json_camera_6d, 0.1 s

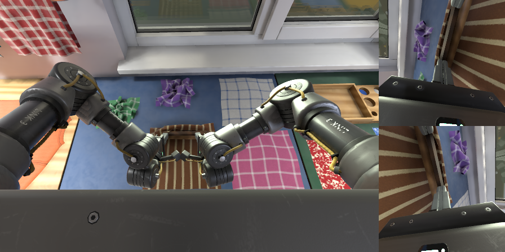R 34 39 720, -23 -47 85, -1 -88 -48, 0. L -95 41 719, 19 -48 86, 1 88 48, 0. Base. Head 0 62. Camera 1475, 0 -47 -88
{"right": {"position": [0.034, 0.039, 0.720], "rotation": [-0.973, 0.121, -0.197, -0.011, -0.877, -0.481], "gripper": 0.000}, "left": {"position": [-0.095, 0.041, 0.719], "rotation": [0.982, 0.077, -0.170, 0.015, 0.876, 0.481], "gripper": 0.000}, "base": [0.000, 0.000, 0.000], "head": [-0.001, 1.081]}

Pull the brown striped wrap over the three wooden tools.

{"right": {"position": [0.035, 0.037, 0.717], "rotation": [-0.972, 0.122, -0.201, -0.014, -0.883, -0.469], "gripper": 0.002}, "left": {"position": [-0.096, 0.039, 0.716], "rotation": [0.981, 0.083, -0.175, 0.010, 0.881, 0.474], "gripper": 0.000}, "base": [0.000, 0.000, 0.000], "head": [-0.004, 1.082]}
